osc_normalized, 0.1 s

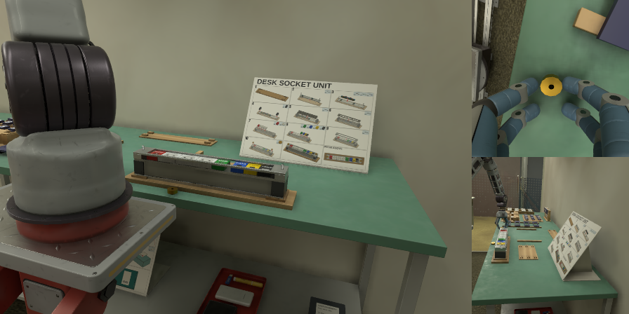R 594 368 16, 3 -7 -100, 94 35 0, 27, tips 18 -22 146, 18 22 146, -18 22 146, -18 -22 147. Base. Camera -65 -368 322, 91 27 -30, 30 -95 4

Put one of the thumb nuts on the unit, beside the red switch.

[0.000, 0.000, 0.000, 0.000, 0.000, 0.000, 0.70, 0.000, 0.011, 0.000, 0.000, -0.009, 0.000, 0.000, -0.010, 0.000, 0.000, 0.010, 0.000, 0.000, 0.000, 0.000]
